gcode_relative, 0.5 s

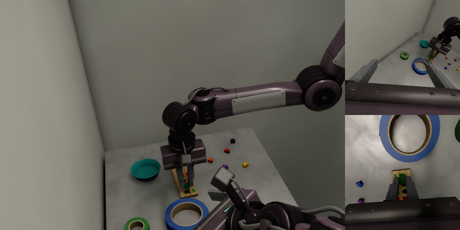R 560 -168 46, 0 0 -100, 98 20 0, 15. L 536 155 258, 61 -63 -48, -69 -72 6, 110. Camera 514 650 781, 6 -84 -53, -100 -1 -10

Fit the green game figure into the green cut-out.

T1 G91 G1 X0.0 Y-0.2 Z-5.2 A0.0 B0.0 C0.0 S0.4
